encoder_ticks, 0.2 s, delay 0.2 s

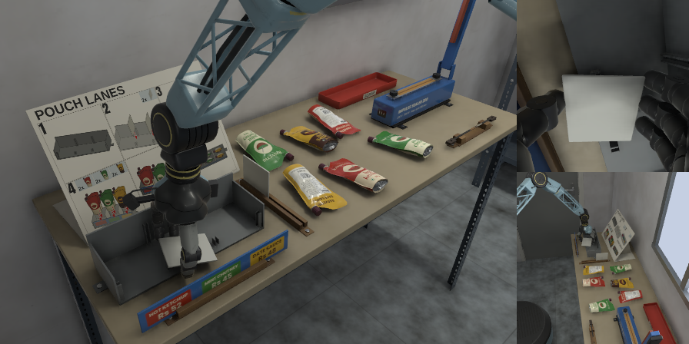R joints -33 56 -22 91 37 34 19, 783 249 44, 10 7 -99, 88 -48 6, 81, tips 0 -53 176, 30 51 178, 0 51 178, -30 52 178. Torso joints 581. Base. Camera 276 632 642, 52 -64 -56, -78 -63 0
1667,2680,1794,3082,2471,2435,2266,81,0,-53,176,30,51,178,0,51,178,-30,52,178,581,0,0,2048

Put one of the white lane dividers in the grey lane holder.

1660,2671,1786,3085,2465,2439,2274,66,0,-47,176,30,47,178,0,47,178,-30,51,179,581,0,0,2048
